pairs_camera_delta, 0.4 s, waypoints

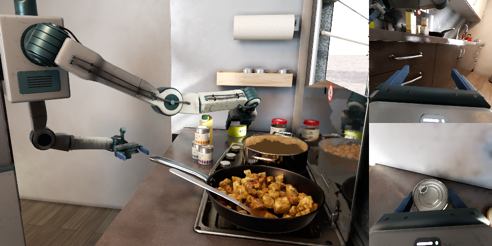R 242 13 1411, -10 55 83, 99 -4 15, 82. L -229 150 1436, 59 21 -78, -81 15 -57, 110. Camera 1336, 0 -97 -26

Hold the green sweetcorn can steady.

R: position x=+0 y=+0 z=+0 rotation rx=+0.0 ry=+0.1 rz=+0.0 grip=-10 | L: position x=+0 y=+0 z=+0
